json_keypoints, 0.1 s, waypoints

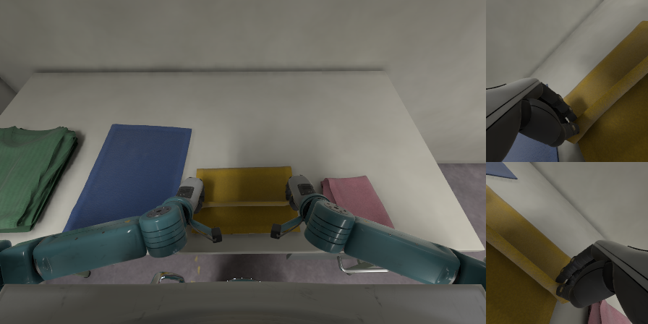R 357 -131 858, 11 0 -99, 99 0 11, 0, tips 14 42 123, 23 55 125, 5 56 125. L 350 118 858, 11 0 -99, -99 1 -11, 0, tips 16 -40 123, 21 -56 125, 4 -55 125. Base. Head 0 57. Camera 114 0 1425, 54 0 -84, 0 -100 0
{"right": {"points": [343.6, -131.5, 977.6, 346.8, -131.3, 857.2, 366.7, -131.3, 859.4], "thumb": [14.1, 41.8, 122.8], "index": [22.8, 55.0, 125.1], "middle": [4.9, 55.8, 124.9]}, "left": {"points": [337.0, 117.9, 977.7, 340.5, 117.7, 857.3, 360.4, 117.6, 859.6], "thumb": [16.3, -40.2, 123.0], "index": [21.3, -55.6, 124.8], "middle": [3.8, -54.7, 124.7]}, "base": [0.0, 0.0, 0.000], "head": [0.000, 0.998]}

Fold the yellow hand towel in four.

{"right": {"points": [342.0, -131.4, 962.0, 341.1, -131.1, 841.6, 361.1, -131.1, 843.1], "thumb": [18.8, 68.6, 109.5], "index": [19.8, 37.1, 116.0], "middle": [5.0, 46.1, 120.1]}, "left": {"points": [334.6, 118.2, 962.3, 333.7, 117.9, 841.9, 353.6, 117.8, 843.4], "thumb": [19.2, -67.6, 109.7], "index": [19.9, -36.6, 115.9], "middle": [4.4, -45.5, 120.3]}, "base": [0.0, 0.5, 0.000], "head": [0.000, 0.990]}
